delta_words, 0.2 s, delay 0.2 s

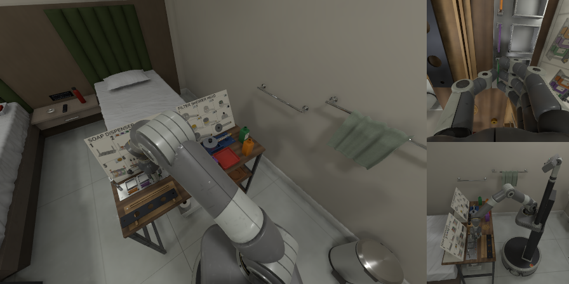R -338 767 444, -4 100 6, -56 -7 82, 0, tips 0 -12 176, 30 10 178, 0 11 178, -30 9 178. Base. Camera 823, 0 74 68, 100 0 0

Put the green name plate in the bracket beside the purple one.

R down 6 tipaway 0t500503499i500498499m500497499r500498499 B500500500
